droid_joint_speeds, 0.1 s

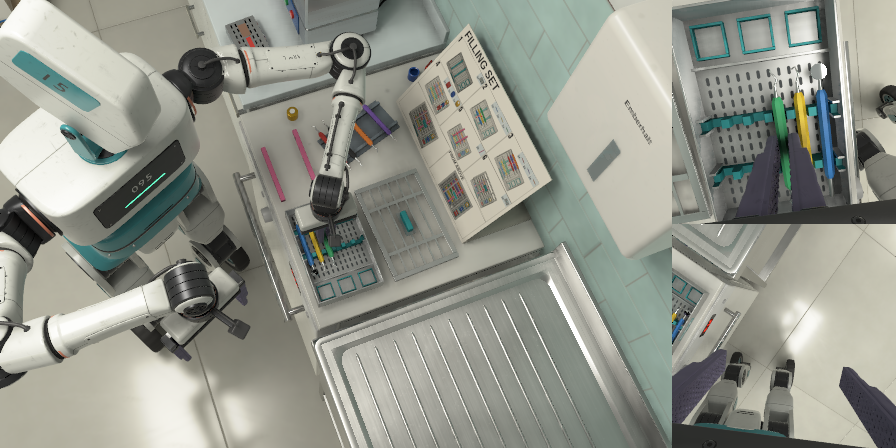R joints 128 24 -99 87 -56 98 -117, 430 -92 345, 0 0 -100, 0 -100 0, 128. L joints 77 61 -89 119 79 -84 32, 385 256 40, 0 -1 -100, -45 -89 1, 11. Torso joints 399. Base. Camera 746 -164 1576, -22 28 -93, 73 68 3

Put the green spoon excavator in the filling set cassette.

[0.00, 0.00, 0.00, 0.00, 0.00, 0.00, 0.00, 0.00, -0.04, -0.03, -0.03, -0.02, -0.06, 0.03, 0.01, 1.00, 0.000, 0.000, 0.000, 0.00]
